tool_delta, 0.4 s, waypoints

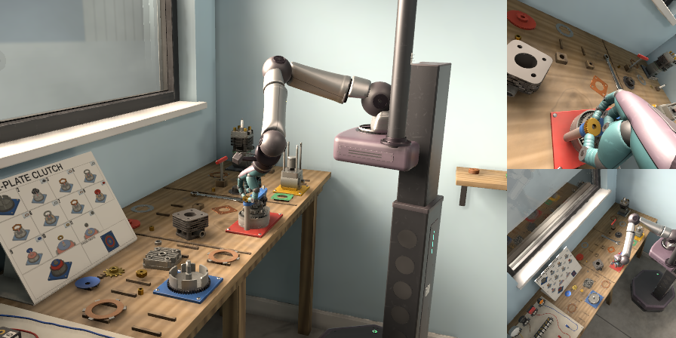R -11 517 1521, 0 100 -1, -51 1 86, 11, tips 18 29 106, 17 66 107, 6 45 62, -10 42 56, -22 42 51. Base. Camera 618, 0 26 97, 100 -1 0

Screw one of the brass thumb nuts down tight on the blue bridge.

R502499501499500621489t501511496i501491496m500499501r500500500l501499501 B500500500
